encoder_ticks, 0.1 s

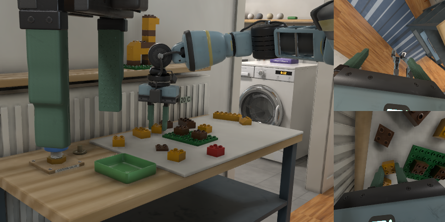R joints 124 63 -103 75 -86 80 -74, 558 -503 831, 1 0 -100, -100 8 -1, 30. L joints -5 127 49 107 120 -87 42, 464 317 1042, 0 0 -100, 0 -100 0, 110. Torso joints 354. Base. Camera 354 602 1103, 16 -97 -20, -99 -16 3
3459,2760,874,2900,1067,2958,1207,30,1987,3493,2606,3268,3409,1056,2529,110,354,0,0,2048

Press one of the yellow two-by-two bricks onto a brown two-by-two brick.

3483,2779,883,2931,1064,2988,1254,0,1987,3493,2606,3268,3409,1056,2529,110,354,0,0,2048
